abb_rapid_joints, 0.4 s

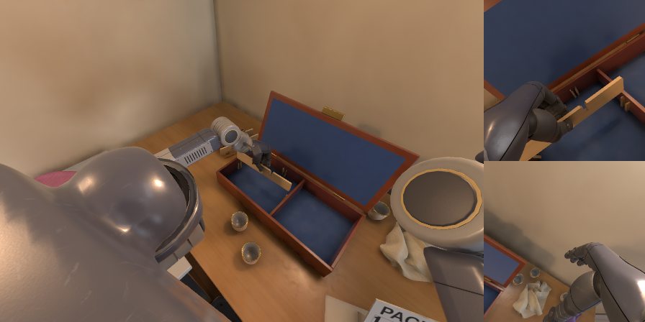R joints -34 105 26 60 -51 -115 -10, 558 -81 1311, 0 0 -100, 100 0 0, 96, tips 15 -12 123, 21 106 124, 4 106 125, -13 107 122, -28 104 102. L joints 88 59 -87 102 66 -60 8, 469 331 893, 0 -19 -98, -100 9 -2, 0, tips 14 -40 124, 19 -55 125, 3 -53 125, -12 -52 121, -27 -50 109. Torso joints 570. Base. Head 45 47. Camera 89 59 1431, 48 48 -74, 71 -70 0
T_ROB_R: MoveAbsJ [-34.1,105.0,26.1,59.6,-50.8,-115.4,-9.7], vmax, fine, tool0;
T_ROB_R: g_MoveTo 96.0;
T_ROB_R: Set_thumb [14.9,-12.0,123.1];
T_ROB_R: Set_index [21.1,105.6,124.2];
T_ROB_R: Set_middle [3.9,106.3,125.3];
T_ROB_R: Set_ring [-12.6,106.7,121.6];
T_ROB_R: Set_little [-28.2,104.4,102.2];
T_ROB_L: MoveAbsJ [88.0,59.2,-86.9,102.2,66.5,-59.8,7.9], vmax, fine, tool0;
T_ROB_L: g_MoveTo 0.0;
T_ROB_L: Set_thumb [14.5,-39.8,124.3];
T_ROB_L: Set_index [19.0,-55.3,125.2];
T_ROB_L: Set_middle [2.9,-53.2,124.9];
T_ROB_L: Set_ring [-12.1,-52.0,120.7];
T_ROB_L: Set_little [-27.0,-49.8,109.2];
Set_torso [570.4];
Set_base [0.0,0.0,0.0];
Set_head [45.2,47.3];

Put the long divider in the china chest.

T_ROB_L: MoveAbsJ [89.1,58.5,-87.3,102.1,67.6,-58.4,4.0], vmax, fine, tool0;
T_ROB_L: Set_thumb [14.9,-71.8,108.3];
T_ROB_L: Set_index [19.8,-33.6,114.4];
T_ROB_L: Set_middle [4.5,-42.5,119.1];
T_ROB_L: Set_ring [-12.4,-50.6,119.4];
T_ROB_L: Set_little [-27.6,-49.8,109.1];
Set_base [-0.1,0.0,0.0];
Set_head [45.1,47.3];
